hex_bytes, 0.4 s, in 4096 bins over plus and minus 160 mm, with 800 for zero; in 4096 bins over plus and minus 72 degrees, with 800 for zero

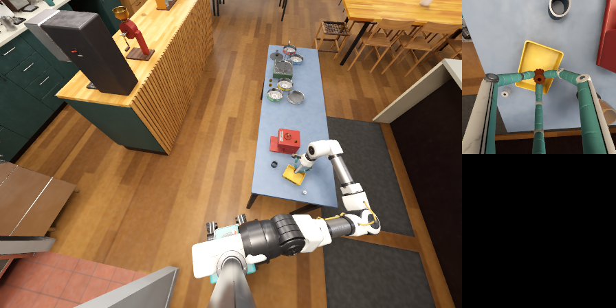R 435 993 398, 0 100 0, 72 0 69, 20, tips 0 -16 199, 14 9 199, -14 8 199. Base. Camera 1086, -1 88 47, 100 1 0

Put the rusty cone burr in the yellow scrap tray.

7F57F2868800800800F8C800800800800800800800800800800800800
